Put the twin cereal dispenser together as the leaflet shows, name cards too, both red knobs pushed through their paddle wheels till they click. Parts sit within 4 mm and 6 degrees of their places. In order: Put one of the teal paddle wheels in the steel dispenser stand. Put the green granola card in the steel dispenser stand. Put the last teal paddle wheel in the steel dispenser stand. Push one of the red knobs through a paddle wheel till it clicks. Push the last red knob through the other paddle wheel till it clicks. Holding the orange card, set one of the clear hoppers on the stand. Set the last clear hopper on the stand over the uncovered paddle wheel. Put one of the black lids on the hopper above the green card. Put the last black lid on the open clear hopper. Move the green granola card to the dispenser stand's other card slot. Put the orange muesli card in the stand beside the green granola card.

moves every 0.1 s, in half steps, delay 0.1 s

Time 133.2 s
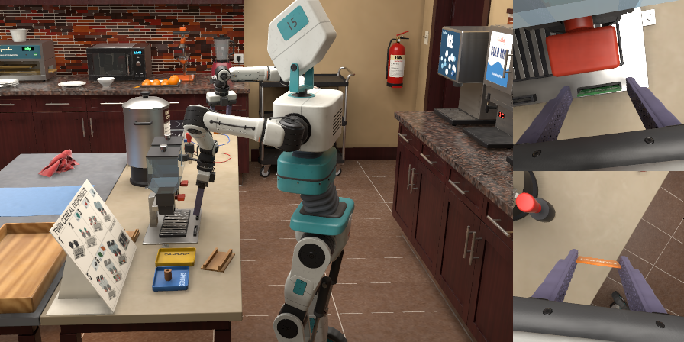C519 R455669890492598519591500541063e535606890 L438724777479598499496500600084e449615715

L500502500
hold
hold
L500500500501500499472
hold
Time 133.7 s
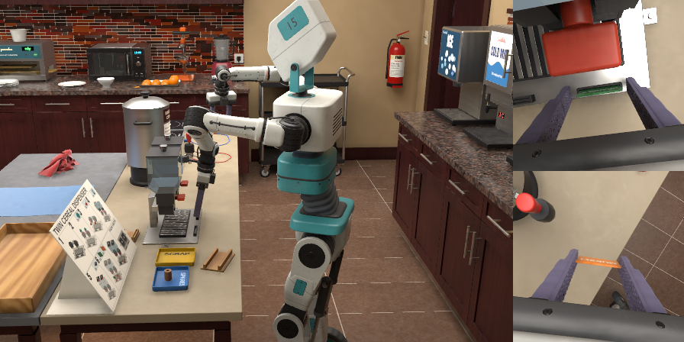C519 R455669890492598519591500541063e535606890 L438725777479598499497500600084e449616715

hold
hold
hold
L500500500
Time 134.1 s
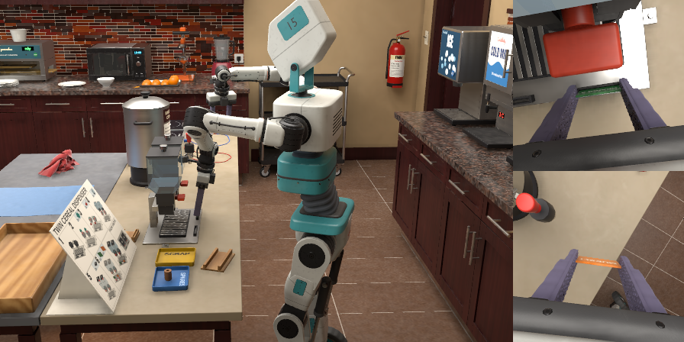C519 R455669890492598519591500541063e535606890 L439725777480598500497500600063e449616715

hold
L500500500500500500493
L500500500500500500504
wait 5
L500494500
L500486500
L500474500
L500464497
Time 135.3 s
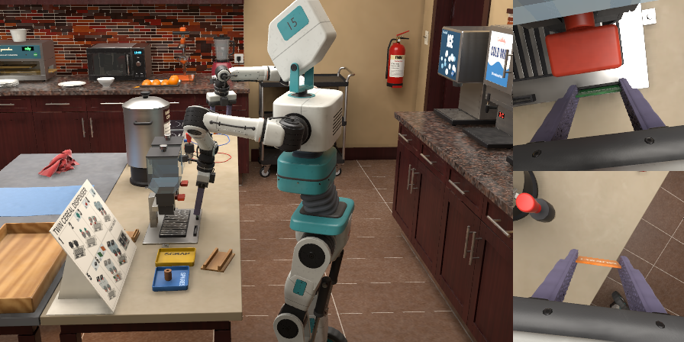C519 R455669890492598519591500541063e535606890 L439723777480598500496500600063e449615714

L502460487
L502462473
L502474446e506470451
L504488422e507480431
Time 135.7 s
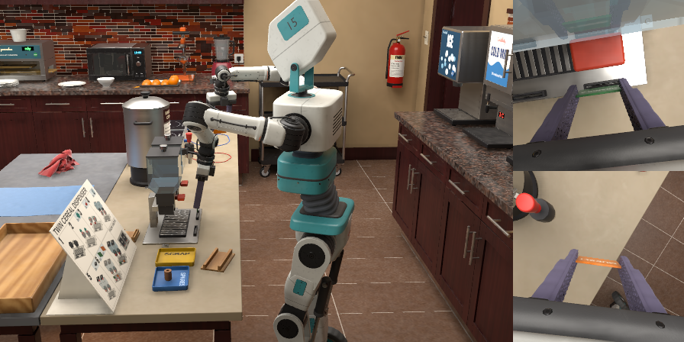C519 R455669890492598519591500541063e535606890 L439715774479598500497500600063e450610709

L506504404500498500500e506514398
L507516393e513542379
L505518400e521544388
L504516417e526538408
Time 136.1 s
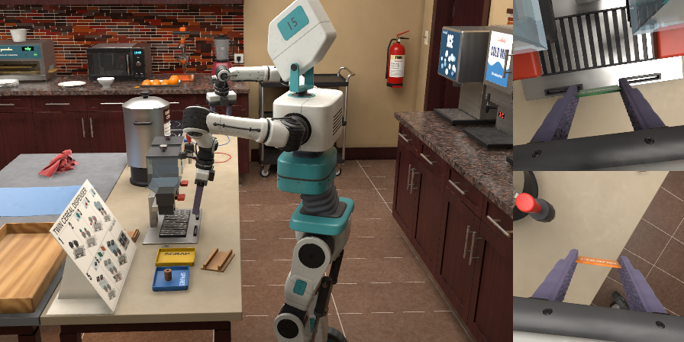C519 R455669890492598519591500541063e535606890 L440715754479598500496499600063e451612688

L502512443e520526440
L501508466
L500502486
L502502496
